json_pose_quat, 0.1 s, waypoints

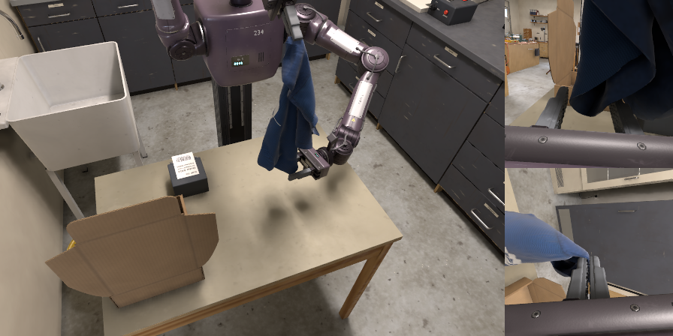R 544 -32 1409, 82 0 -58, 58 0 82, 2. L 560 -25 987, 14 -99 9, -99 -14 0, 49. Base. Camera 1176 -356 1759, -63 23 -74, 33 94 0
{"right": {"position": [0.544, -0.032, 1.409], "rotation": [0.324, 0.627, 0.629, 0.326], "gripper": 0.002}, "left": {"position": [0.560, -0.025, 0.987], "rotation": [0.482, 0.511, -0.442, 0.557], "gripper": 0.049}, "base": [0.000, 0.000, 0.000]}

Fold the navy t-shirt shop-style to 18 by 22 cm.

{"right": {"position": [0.545, -0.032, 1.410], "rotation": [0.325, 0.626, 0.629, 0.326], "gripper": 0.001}, "left": {"position": [0.560, -0.023, 0.987], "rotation": [0.481, 0.514, -0.438, 0.559], "gripper": 0.037}, "base": [-0.001, -0.001, 0.000]}
